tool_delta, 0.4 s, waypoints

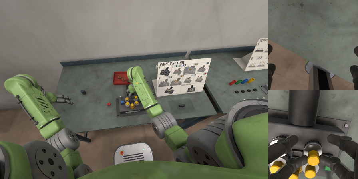R 7 718 397, 0 100 0, 95 0 30, 46, tips 18 -31 146, 18 31 146, -18 16 143, -18 -16 143. L -472 620 253, 0 100 0, 80 0 61, 126, tips 18 74 147, 18 -74 147, -18 -74 147, -18 74 147. Base. Head -8 58. Camera 825, 0 85 53, 100 0 0

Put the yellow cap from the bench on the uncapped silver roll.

R500501505500500500501t500500500i500500500m500483492r500517492 L500500500 B500500500 E499499
